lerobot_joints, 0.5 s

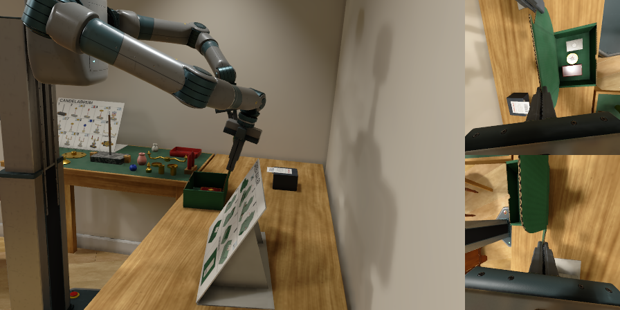R joints 67 5 -87 67 82 -88 -18, 585 40 190, -26 2 -97, 95 -20 -26, 2. L joints 90 45 -118 110 66 -59 -19, 606 255 252, 23 -1 -97, -97 6 -23, 2. Torso joints 916. Base. Camera 570 -1349 610, 1 97 -26, 100 0 6
{"right_j1.pos": 66.6, "right_j2.pos": 5.2, "right_j3.pos": -86.7, "right_j4.pos": 66.6, "right_j5.pos": 81.6, "right_j6.pos": -87.9, "right_j7.pos": -17.5, "right_grip.pos": 2, "left_j1.pos": 90.3, "left_j2.pos": 44.7, "left_j3.pos": -117.7, "left_j4.pos": 109.8, "left_j5.pos": 65.7, "left_j6.pos": -59.2, "left_j7.pos": -19.5, "left_grip.pos": 2, "t1.pos": 916.1, "forward.pos": 0.0, "left.pos": 0.0, "turn_left.pos": 0.0}

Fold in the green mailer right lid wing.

{"right_j1.pos": 66.6, "right_j2.pos": 5.2, "right_j3.pos": -86.6, "right_j4.pos": 66.3, "right_j5.pos": 81.7, "right_j6.pos": -88.0, "right_j7.pos": -17.5, "right_grip.pos": 0, "left_j1.pos": 79.5, "left_j2.pos": 51.3, "left_j3.pos": -117.0, "left_j4.pos": 124.3, "left_j5.pos": 21.0, "left_j6.pos": -63.2, "left_j7.pos": 5.3, "left_grip.pos": 0, "t1.pos": 916.1, "forward.pos": -0.1, "left.pos": 0.0, "turn_left.pos": 0.0}
